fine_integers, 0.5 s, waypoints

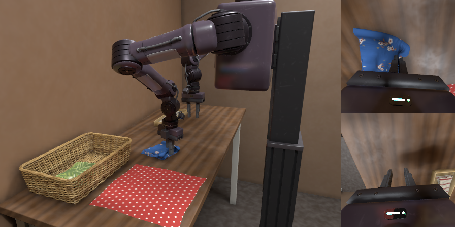R 316 -238 112, -1 0 -100, 100 0 -1, 33. L 339 17 14, 5 -1 -100, -95 31 -5, 2. Base. Camera -73 930 489, 39 -88 -29, -92 -40 -3
31576,-23778,11172,-22150,-22201,35,3253,33914,1693,1404,-18336,25157,-605,231,0,0,0

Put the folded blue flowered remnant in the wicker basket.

31576,-23814,11186,-22148,-22199,36,3253,34252,1596,3542,-18351,25148,-593,316,0,10,0
